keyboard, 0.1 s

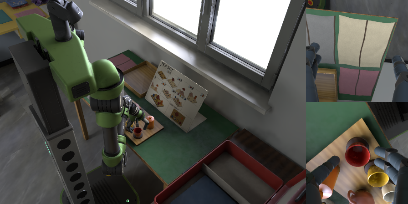R -88 1253 1085, 0 100 0, -99 0 -15, 63, tips 0 -41 145, 12 39 147, -12 39 146. L -518 1114 1598, 0 100 0, -65 0 76, 126, tips 0 75 145, 12 -74 147, -12 -74 147. Base. Camera 1338, 0 69 73, 100 0 0

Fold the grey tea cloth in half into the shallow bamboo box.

R> r13
